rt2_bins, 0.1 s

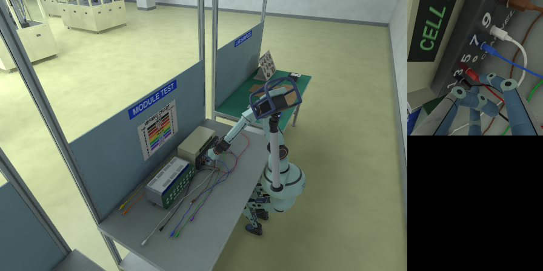R 414 266 78, 54 0 -84, -84 -1 -54, 26, tips 0 28 102, 15 9 147, -15 8 147. Base. Camera -256 1433 1350, 41 -68 -61, -86 -50 -1

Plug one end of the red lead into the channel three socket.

0 117 128 131 128 128 128 208 128 128 128 128 128 128 128 128 128 128 128 128
